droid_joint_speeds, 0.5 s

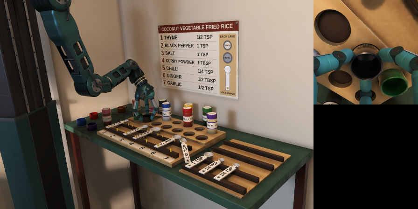R joints -74 13 89 -41 -98 -98, 253 342 51, 1 0 -100, -97 26 -1, 41, tips 0 -29 152, 25 14 152, -25 15 152. Torso joints 811. Base. Camera 703 -850 479, -30 91 -28, 95 29 -7

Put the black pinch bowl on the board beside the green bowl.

[0.00, 0.00, -0.05, 0.00, 0.04, 0.03, 0.81, 0.000, -0.026, 0.010, 0.031, 0.018, 0.013, -0.031, 0.017, 0.014, 0.000, 0.000, 0.000, 0.000]
